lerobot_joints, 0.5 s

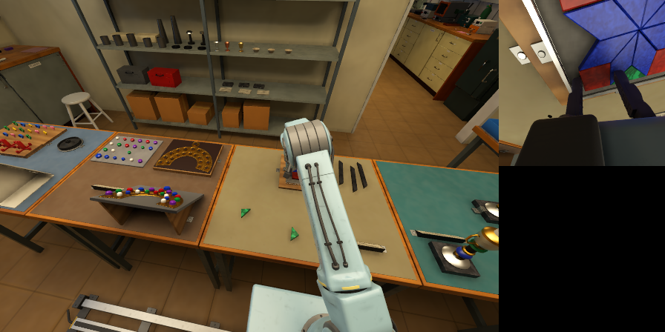R joints -23 57 -18 78 -5 57 -10, 662 106 38, 0 -14 -99, 0 -99 14, 43. Torso joints 533. Base. Camera 20 198 703, 70 12 -71, 17 -99 0
{"j1.pos": -22.7, "j2.pos": 56.7, "j3.pos": -18.4, "j4.pos": 78.3, "j5.pos": -5.4, "j6.pos": 56.6, "j7.pos": -9.6, "grip.pos": 60, "t1.pos": 533.1, "forward.pos": 0.0, "left.pos": 0.0, "turn_left.pos": 0.0}

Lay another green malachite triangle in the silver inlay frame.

{"j1.pos": -24.4, "j2.pos": 49.1, "j3.pos": -17.9, "j4.pos": 91.4, "j5.pos": -3.1, "j6.pos": 49.6, "j7.pos": -7.7, "grip.pos": 48, "t1.pos": 533.1, "forward.pos": 0.0, "left.pos": -0.2, "turn_left.pos": 0.0}
